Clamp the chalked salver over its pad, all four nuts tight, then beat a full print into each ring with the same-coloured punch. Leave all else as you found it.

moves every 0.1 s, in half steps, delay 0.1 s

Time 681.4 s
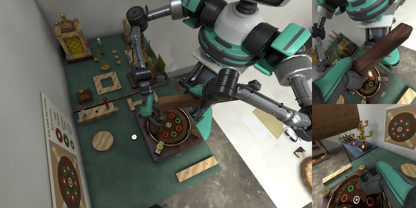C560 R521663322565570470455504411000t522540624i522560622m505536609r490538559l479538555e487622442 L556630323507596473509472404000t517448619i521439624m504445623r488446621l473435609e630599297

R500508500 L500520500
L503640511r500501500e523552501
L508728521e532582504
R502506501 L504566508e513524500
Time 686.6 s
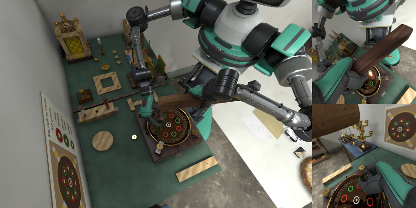C560 R521663322565570470455504411000t523541623i522560622m505536609r490538559l479538555e487622442 L556630323507596473509472404000t517447619i521439624m504445623r488445620l473436609e629599297

R501508498
hold
L499520504
L501640515e523554501
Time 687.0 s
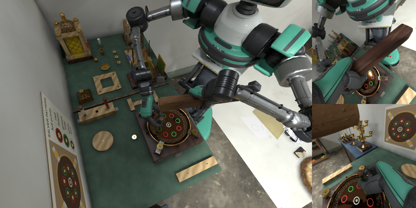C560 R521663321565570470455504411000t523541623i522560622m505535609r490538559l479538555e487622442 L556630322507596473509473404000t517447619i521439624m504445623r488445620l473436609e629599297

R501508503 L506728521500500500500e530584505
L505566506e510524501
L497332484e482438496
L492292485e476424497
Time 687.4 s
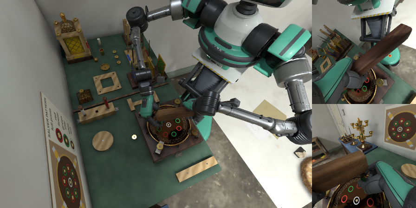C560 R521663321565570470455504411000t523541623i522560622m505535609r490538559l479538555e487622442 L556649324507596473509472404000t517447619i521439624m504445623r488445620l473435609e632609298

L498406499e487466500
L500486500
hold
L500522500
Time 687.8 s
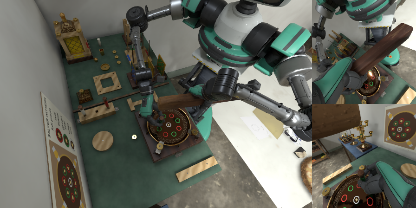C560 R521663321565570470455504411000t523541623i522560622m505536609r490538559l479538555e487622442 L556630323507596473509472404000t517447619i521439624m504445623r488445620l473435609e629599297

L503642511e523554501
L506728521e532584504
L505566506e513524500
L495330490e482438496
